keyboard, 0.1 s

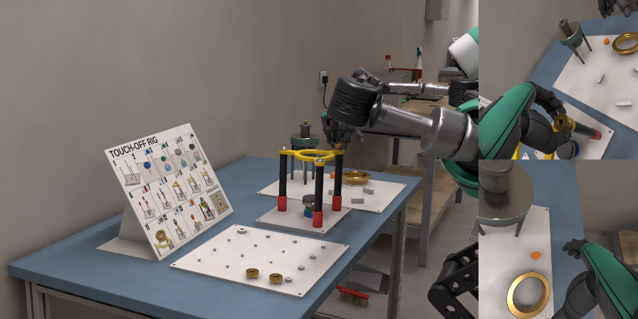R 398 464 2108, 15 95 -29, -43 33 84, 96, tips 15 -25 116, 21 119 116, 4 120 117, -12 120 114, -28 115 94. L 295 374 1738, -1 100 0, 54 0 -84, 21, tips 18 -26 124, 24 -63 125, 6 -61 125, -10 -42 56, -22 -42 51. Base. Camera 587, 0 24 97, 100 -1 0

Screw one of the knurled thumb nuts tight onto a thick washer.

L> e2 x15
